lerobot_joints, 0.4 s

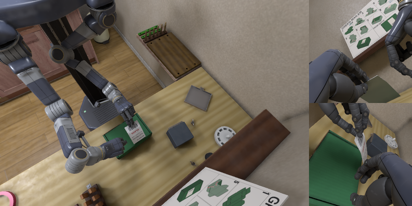R joints 1 54 2 52 42 -98 -73, 597 -90 151, -2 10 -99, 16 98 10, 26, tips 15 26 124, 24 67 125, 6 67 125, -10 41 66, -21 39 59. L joints -91 61 121 94 91 -40 -149, 552 24 189, 88 -3 -47, -47 1 -88, 0, tips 15 -40 123, 24 -50 125, 5 -50 125, -10 -43 56, -22 -42 51. Torso joints 658. Base. Camera 777 -69 953, -29 32 -90, 62 78 7
{"right_j1.pos": 0.8, "right_j2.pos": 54.1, "right_j3.pos": 1.6, "right_j4.pos": 51.8, "right_j5.pos": 41.7, "right_j6.pos": -98.3, "right_j7.pos": -72.8, "right_grip.pos": 27, "right_thumb_x.pos": 14.8, "right_thumb_y.pos": 25.8, "right_thumb_z.pos": 124.5, "right_index_x.pos": 23.5, "right_index_y.pos": 67.0, "right_index_z.pos": 125.2, "right_middle_x.pos": 6.2, "right_middle_y.pos": 67.2, "right_middle_z.pos": 125.3, "right_ring_x.pos": -9.8, "right_ring_y.pos": 40.5, "right_ring_z.pos": 65.9, "right_little_x.pos": -20.9, "right_little_y.pos": 39.0, "right_little_z.pos": 59.2, "left_j1.pos": -91.2, "left_j2.pos": 60.8, "left_j3.pos": 121.2, "left_j4.pos": 94.0, "left_j5.pos": 91.3, "left_j6.pos": -39.6, "left_j7.pos": -149.2, "left_grip.pos": 0, "left_thumb_x.pos": 14.9, "left_thumb_y.pos": -39.9, "left_thumb_z.pos": 123.2, "left_index_x.pos": 24.1, "left_index_y.pos": -49.7, "left_index_z.pos": 125.4, "left_middle_x.pos": 4.9, "left_middle_y.pos": -50.3, "left_middle_z.pos": 124.7, "left_ring_x.pos": -9.9, "left_ring_y.pos": -43.3, "left_ring_z.pos": 55.7, "left_little_x.pos": -21.8, "left_little_y.pos": -41.6, "left_little_z.pos": 51.0, "t1.pos": 657.6, "forward.pos": 0.0, "left.pos": 0.0, "turn_left.pos": 0.0}

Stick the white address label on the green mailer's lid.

{"right_j1.pos": -0.8, "right_j2.pos": 57.4, "right_j3.pos": -2.3, "right_j4.pos": 48.8, "right_j5.pos": 38.0, "right_j6.pos": -98.2, "right_j7.pos": -73.6, "right_grip.pos": 27, "right_thumb_x.pos": 15.2, "right_thumb_y.pos": 26.9, "right_thumb_z.pos": 123.9, "right_index_x.pos": 24.3, "right_index_y.pos": 67.6, "right_index_z.pos": 125.7, "right_middle_x.pos": 6.2, "right_middle_y.pos": 66.7, "right_middle_z.pos": 124.8, "right_ring_x.pos": -9.8, "right_ring_y.pos": 40.5, "right_ring_z.pos": 65.7, "right_little_x.pos": -20.6, "right_little_y.pos": 39.0, "right_little_z.pos": 59.2, "left_j1.pos": -93.6, "left_j2.pos": 68.4, "left_j3.pos": 124.6, "left_j4.pos": 90.1, "left_j5.pos": 98.9, "left_j6.pos": -42.1, "left_j7.pos": -165.4, "left_grip.pos": 0, "left_thumb_x.pos": 17.3, "left_thumb_y.pos": -57.4, "left_thumb_z.pos": 116.1, "left_index_x.pos": 20.5, "left_index_y.pos": -38.8, "left_index_z.pos": 120.5, "left_middle_x.pos": 4.8, "left_middle_y.pos": -41.8, "left_middle_z.pos": 119.4, "left_ring_x.pos": -10.0, "left_ring_y.pos": -43.6, "left_ring_z.pos": 55.5, "left_little_x.pos": -21.4, "left_little_y.pos": -41.6, "left_little_z.pos": 51.0, "t1.pos": 657.6, "forward.pos": 0.0, "left.pos": 0.0, "turn_left.pos": 0.0}
